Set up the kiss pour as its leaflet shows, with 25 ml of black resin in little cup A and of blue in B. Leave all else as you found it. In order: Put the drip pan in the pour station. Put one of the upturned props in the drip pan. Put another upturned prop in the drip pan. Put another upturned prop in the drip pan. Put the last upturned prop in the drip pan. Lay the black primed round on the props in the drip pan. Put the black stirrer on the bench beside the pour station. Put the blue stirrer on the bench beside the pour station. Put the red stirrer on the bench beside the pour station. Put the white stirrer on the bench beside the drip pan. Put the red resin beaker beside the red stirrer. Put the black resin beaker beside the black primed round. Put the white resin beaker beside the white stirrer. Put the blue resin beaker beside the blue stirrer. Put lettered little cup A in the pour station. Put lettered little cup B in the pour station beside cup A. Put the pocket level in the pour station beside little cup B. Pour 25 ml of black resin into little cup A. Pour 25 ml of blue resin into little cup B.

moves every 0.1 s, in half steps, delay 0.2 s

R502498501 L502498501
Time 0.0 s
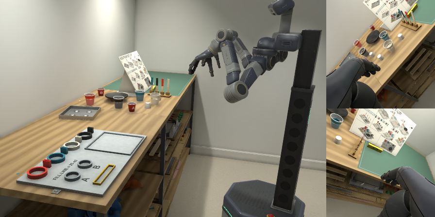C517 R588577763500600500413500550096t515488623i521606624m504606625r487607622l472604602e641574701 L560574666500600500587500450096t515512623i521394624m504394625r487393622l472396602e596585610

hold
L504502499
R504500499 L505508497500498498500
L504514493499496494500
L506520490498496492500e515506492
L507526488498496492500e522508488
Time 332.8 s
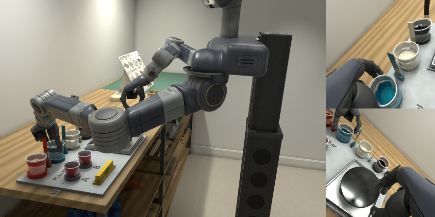C517 R476592554500600500401500513033t515523625i524571626m507570625r490540566l479539559e518536628 L409616508518597515566500424075t515498625i524408625m506408626r490459560l478460554e473568427

Lr500500502l500500502
Lr500500502l500500502
hold
Lr500500502
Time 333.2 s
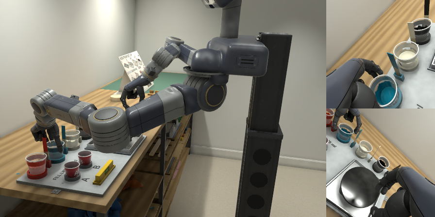C517 R476592554500600500401500513033t515523625i524571626m507570625r490540566l479539559e518536628 L409616508518597515566500424076t515499625i524408625m506408626r490459564l478460558e473568427

hold
hold
L504476501498500500500
L506448499
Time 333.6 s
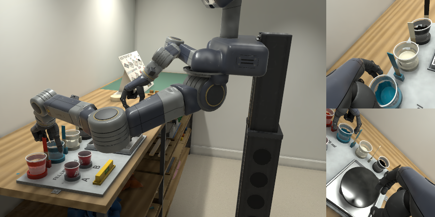C517 R476592554500600500401500513033t515523625i524571626m507570625r490540566l479539559e518536628 L409616508518597515566500424076t515499625i524408625m506408626r490459566l478460559e473568427

L517430485495494505500
L535426468492488508500e523446453
L552432454490484509500
L561444446490484509500
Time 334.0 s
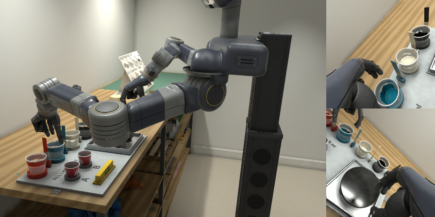C517 R475592555500600500401500513033t515523625i524571626m507570625r490540566l479539559e518536628 L411605506515598512568499427076t515499625i524408625m506408626r490459566l478460559e473563424

L566456440490486509500
L567464438490486509500e560464444
L568470436490488509500e566464449
L568476436491488506500e574472449
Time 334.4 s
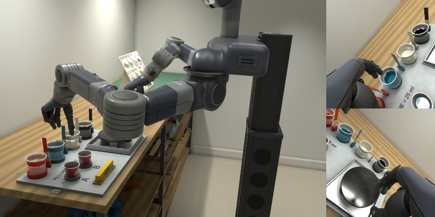C517 R476592554500600500401500513033t515523625i524571626m507570625r490540566l479539559e518536628 L425593491505600505577500436076t515499625i524408625m506408626r490459566l478460559e487550407

L560484444493490504500e565482461
L549490455495494503500e553494472
L529496474e533498484
hold
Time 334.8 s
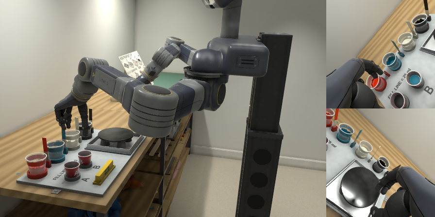C517 R476592554499600500401500513033t515523625i524571626m507570625r490540566l479539559e518536628 L438589479500600500582500442076t515499625i524408625m506408626r490459566l478460559e502546398

hold
hold
hold
hold
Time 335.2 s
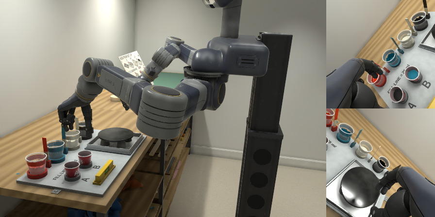C517 R475592554500600500401500513033t515523625i524571626m507570625r490540566l479539559e518536628 L439589478500600500582500442076t515499625i524408625m506408626r490459566l478460559e504546397

hold
hold
hold
hold
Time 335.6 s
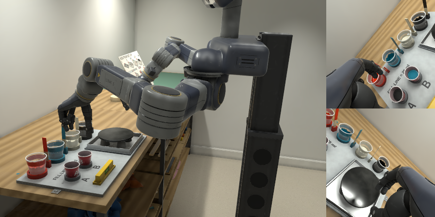C517 R476592554500600500401500513033t515523625i524571626m507570625r490540566l479539559e518536628 L439589478500600500582500442076t515499625i524408625m506408626r490459566l478460559e504546397

hold
hold
hold
hold
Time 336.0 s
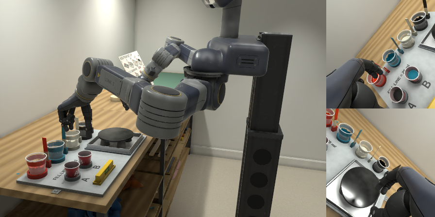C517 R476592554500600500401500513033t515523625i524571626m507570625r490540566l479539559e518536628 L439589478500600500582500442076t515499625i524408625m506408626r490459566l478460559e504546397

hold
hold
hold
hold
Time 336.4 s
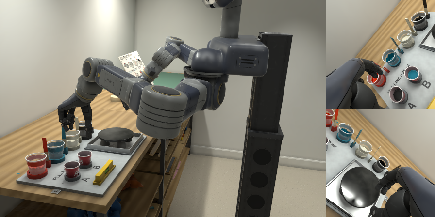C517 R476592554500600500401500513033t515523625i524571626m507570625r490540566l479539559e518536628 L439589478500600500582500442076t515499625i524408625m506408626r490459566l478460559e504546397

done
